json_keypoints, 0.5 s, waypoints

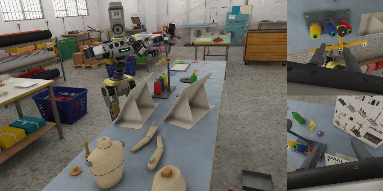R 487 -11 375, 37 60 -71, 85 -52 0, 75. L 322 299 365, -2 -26 -96, 23 -94 25, 47. Base. Camera 1668 -1010 712, -74 56 -37, 62 78 -6
{"right": {"points": [442.7, -83.3, 460.5, 446.8, 13.6, 375.2, 528.1, -36.4, 375.7]}, "left": {"points": [324.5, 331.0, 480.6, 329.5, 268.1, 373.2, 314.2, 330.8, 356.5]}, "base": [0.0, 0.0, 0.000]}

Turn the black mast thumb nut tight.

{"right": {"points": [442.5, -83.2, 460.6, 446.6, 13.7, 375.2, 527.9, -36.5, 375.8]}, "left": {"points": [240.9, 402.1, 499.6, 256.7, 332.8, 397.3, 237.2, 392.7, 375.5]}}
